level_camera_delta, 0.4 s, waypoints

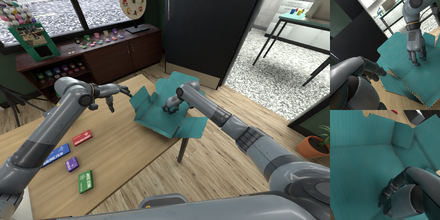R 56 617 501, 13 98 13, -99 13 4, 10, tips 26 56 117, 25 65 126, 6 99 124, -15 75 121. L -221 445 420, 12 98 16, -62 20 -76, 96, tips 17 9 123, 29 -104 124, 6 -106 124, -18 -106 121. Base. Head -6 50. Camera 641, 0 77 64, 100 0 0

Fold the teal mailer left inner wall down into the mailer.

R504509501499500497490t500506497i500500500m500501500r500500500 L555522449515485488460t500476501i498523501m500520500r502519500 B500500500
